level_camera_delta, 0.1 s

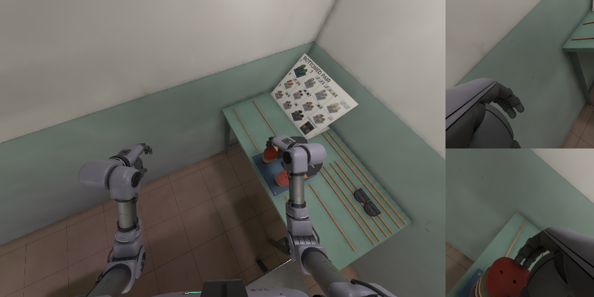R 250 680 277, 0 100 1, -42 -1 91, 49, tips 14 16 124, 23 79 125, 5 82 125, -12 43 57, -28 40 51. L -320 594 200, 0 100 0, 4 0 -100, 63, tips 15 -7 124, 24 -86 125, 5 -86 125, -11 -40 66, -27 -38 59. Base. Camera 1652, 0 92 39, 100 0 0

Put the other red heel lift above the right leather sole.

R500509498501500500485t501514498i500494499m500492499r500500500l500500501 L500500500500500500501t500500500i500500500m500500500r500500500l500500500 B500500500
